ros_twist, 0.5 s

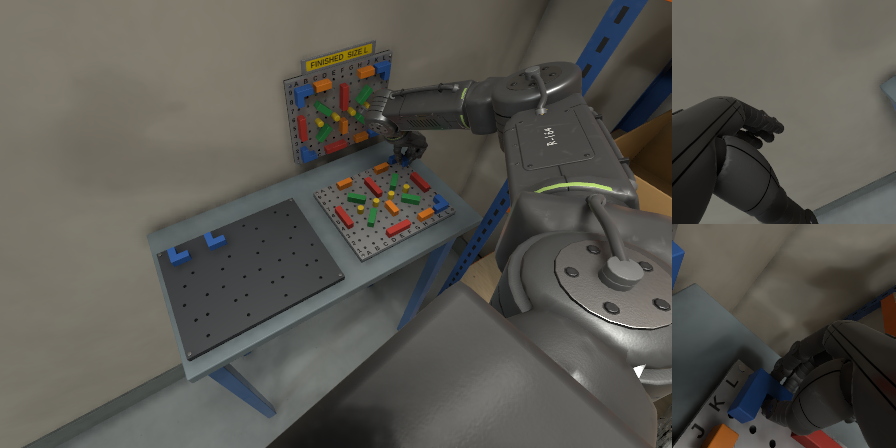R 492 -572 923, 0 0 -100, -14 -99 0, 10, tips 13 28 104, 20 51 105, 5 51 105, -8 34 48, -18 34 43. L 460 220 1209, 0 0 -100, -100 0 0, 81, tips 13 10 103, 18 -89 104, 3 -90 105, -11 -90 102, -24 -88 86. Base. Head -38 53. Camera 112 -47 1479, 47 -37 -80, -62 -78 0

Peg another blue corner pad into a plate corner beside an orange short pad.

right_twist: {linear: {x: 0.000, y: 0.001, z: -0.020}, angular: {x: -0.02, y: 0.00, z: 0.02}}
right_gripper: {position: 0.000}
right_thumb: {thumb_x: 0.000, thumb_y: 0.000, thumb_z: 0.000}
right_index: {index_x: 0.000, index_y: 0.000, index_z: 0.000}
right_middle: {middle_x: 0.000, middle_y: 0.000, middle_z: 0.000}
right_ring: {ring_x: 0.000, ring_y: 0.000, ring_z: 0.000}
right_little: {little_x: 0.000, little_y: 0.000, little_z: 0.000}
left_twist: {linear: {x: 0.000, y: 0.000, z: 0.000}, angular: {x: 0.00, y: 0.00, z: 0.00}}
left_gripper: {position: 0.081}
left_thumb: {thumb_x: 0.000, thumb_y: 0.000, thumb_z: 0.000}
left_index: {index_x: 0.000, index_y: 0.000, index_z: 0.000}
left_middle: {middle_x: 0.000, middle_y: 0.000, middle_z: 0.000}
left_ring: {ring_x: 0.000, ring_y: 0.000, ring_z: 0.000}
left_little: {little_x: 0.000, little_y: 0.000, little_z: 0.000}
cmd_vel: {linear: {x: 0.000, y: 0.000}, angular: {z: 0.000}}
head: {pan: 0.00, tilt: 0.00}
